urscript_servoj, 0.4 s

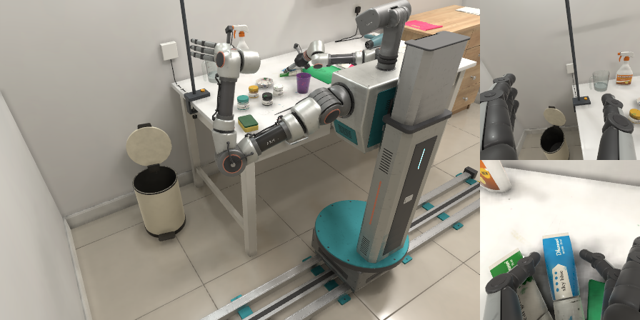R joints 78 31 -85 87 40 -54 141, 826 -156 769, 74 17 -64, 29 -95 8, 60, tips 0 -40 145, 23 103 129, 0 38 146, -23 103 129. L joints 18 64 54 128 -112 85 -89, 438 503 1117, 99 8 -7, 6 -96 -27, 126, tips 0 76 145, 23 -74 147, 0 -74 147, -23 -74 147. Torso joints 445. Base. Camera -753 1022 1535, 72 -37 -59, -49 -87 -5
servoj([1.3594, 0.5383, -1.4871, 1.5167, 0.6977, -0.9460, 2.4589]) # right
rq_move(133) # right
set_thumb([0.000, -0.040, 0.145]) # right
set_index([0.023, 0.103, 0.129]) # right
set_middle([0.000, 0.038, 0.146]) # right
set_ring([-0.023, 0.103, 0.129]) # right
servoj([0.3168, 1.1098, 0.9353, 2.2335, -1.9579, 1.4753, -1.5552]) # left
rq_move(0) # left
set_thumb([0.000, 0.076, 0.145]) # left
set_index([0.023, -0.074, 0.147]) # left
set_middle([0.000, -0.074, 0.147]) # left
set_ring([-0.023, -0.074, 0.147]) # left
set_torso([0.445])
set_base([0.000, 0.000, 0.0000])

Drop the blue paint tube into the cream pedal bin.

servoj([1.3533, 0.5547, -1.4836, 1.5343, 0.6942, -0.9466, 2.4590]) # right
rq_move(153) # right
set_thumb([0.000, -0.035, 0.145]) # right
set_middle([0.000, 0.033, 0.146]) # right
servoj([0.3172, 1.1110, 0.9340, 2.2338, -1.9582, 1.4749, -1.5538]) # left
